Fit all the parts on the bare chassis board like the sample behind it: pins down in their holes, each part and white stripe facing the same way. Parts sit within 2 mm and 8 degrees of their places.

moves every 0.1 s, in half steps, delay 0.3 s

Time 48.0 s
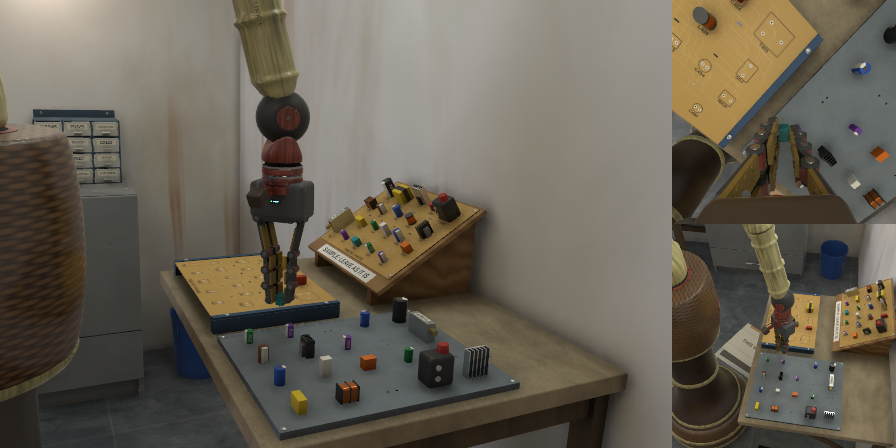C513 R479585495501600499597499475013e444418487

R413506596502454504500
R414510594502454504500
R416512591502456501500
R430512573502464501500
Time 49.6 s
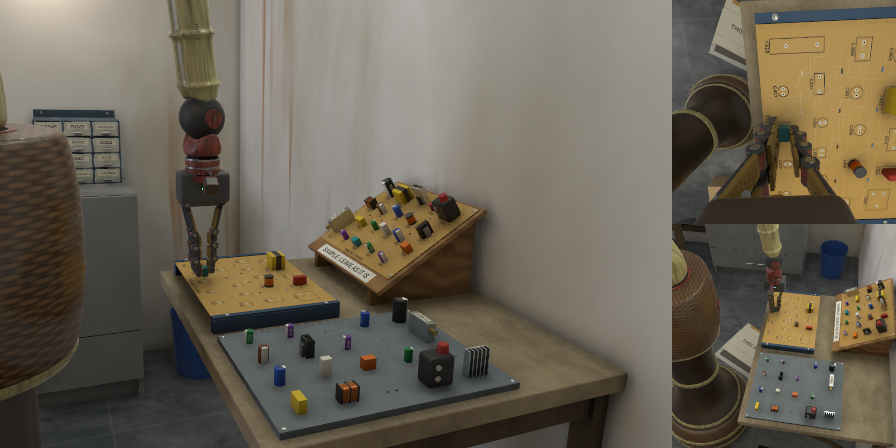C513 R442590536500600500591500542013e424420517

hold
hold
R499498497
R501502496
R501504496
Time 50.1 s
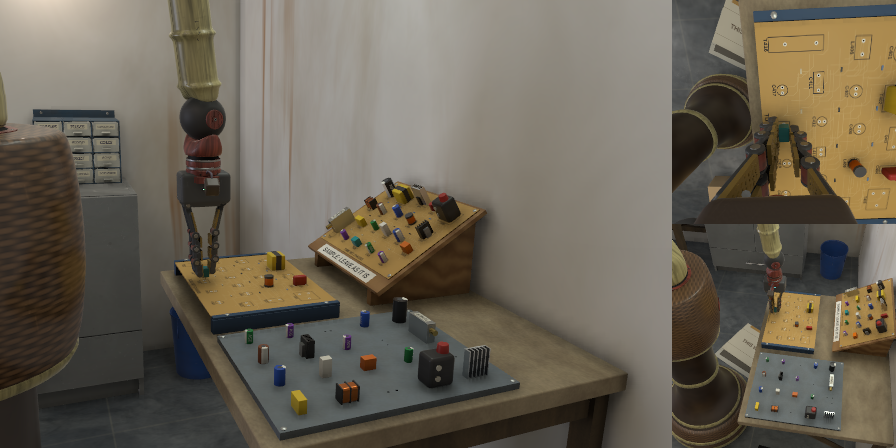C513 R442590536500600500591500542013e425420517

R499504497
hold
R498498496
R499498494
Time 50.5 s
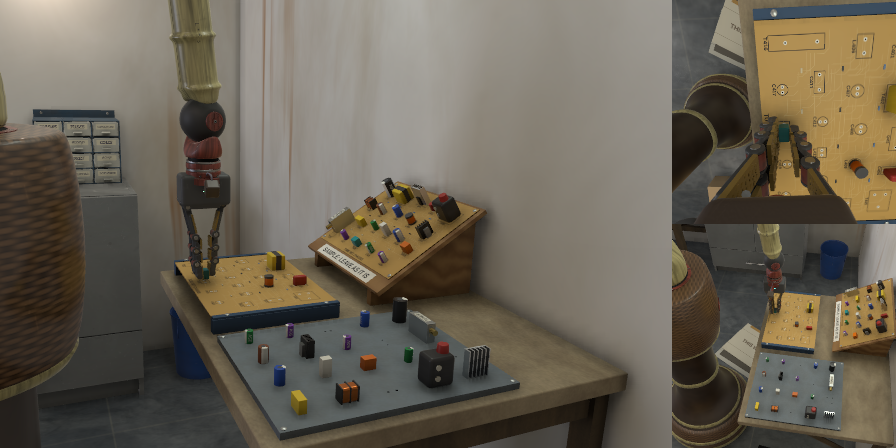C513 R442591536500600500591500542013e425421517

R502498494
R502498497
R503498499
R502500501
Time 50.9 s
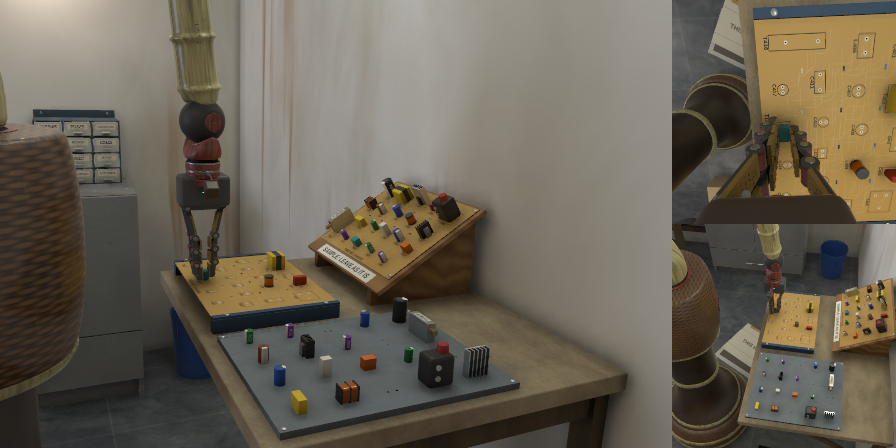C513 R442591535500600500591500542013e425421517

R498504499
R499506497
hold
R499500497
